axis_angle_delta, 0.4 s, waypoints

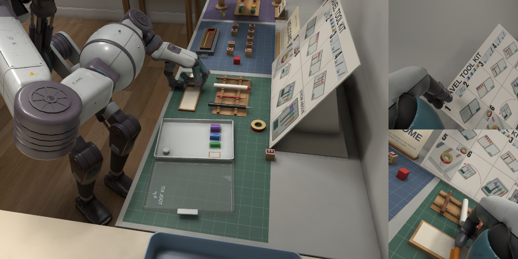R 467 136 5, 14 8 -99, 89 43 17, 18, tips 24 31 133, 25 85 135, 9 54 93. L 569 407 368, 0 0 -100, -100 0 0, 119, tips 21 14 152, 30 -130 154, 6 -130 154. Camera 1068 -568 643, -48 57 -66, 78 62 -3

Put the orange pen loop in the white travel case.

right position: 0.0 0.0 -0.2; rotation: 0.41 -0.71 -0.57 0.9; gripper: 1.5; thumb: 0.0 0.3 0.0; index: 0.0 -0.3 0.0; middle: 0.0 0.0 0.0
left position: 0.0 0.1 0.0
